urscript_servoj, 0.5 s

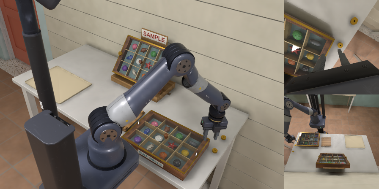R joints 34 53 78 0 49 -78, 481 -280 903, 0 0 -100, 69 -72 0, 42. Torso joints 575. Base. Camera -450 -535 1840, 64 46 -61, 60 -80 3
servoj([0.5878, 0.9306, 1.3634, 0.0003, 0.8510, -1.3527])
rq_move(157)
set_torso([0.575])
set_base([0.000, 0.000, 0.0000])

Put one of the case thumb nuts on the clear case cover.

servoj([0.6245, 1.0773, 1.1961, -0.0042, 0.8715, -1.5384])
set_base([0.000, 0.000, -0.0001])
